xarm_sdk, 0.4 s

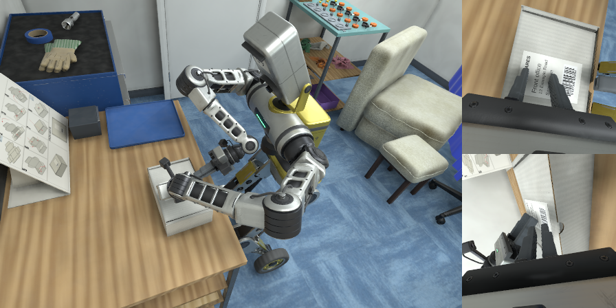R 352 58 113, 89 6 -46, -46 -3 -89, 10. L 450 76 96, 5 -58 -81, -100 -7 -1, 36. Base. Camera 535 647 902, -31 -61 -73, -93 35 10
right.set_servo_cartesian([352.0, 57.8, 113.5, -117.3, 0.0, -85.8])
right.set_gripper_position(77)
left.set_servo_cartesian([449.5, 75.5, 96.2, -179.6, -35.6, -86.2])
left.set_gripper_position(276)
base.move(0.0, 0.0, 0.0)

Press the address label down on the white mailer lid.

right.set_servo_cartesian([359.6, -10.0, 139.0, -131.3, 0.3, -86.0])
right.set_gripper_position(386)
left.set_servo_cartesian([447.5, 97.8, 98.0, -180.0, -35.0, -85.9])
left.set_gripper_position(279)
base.move(0.1, 0.0, 0.0)
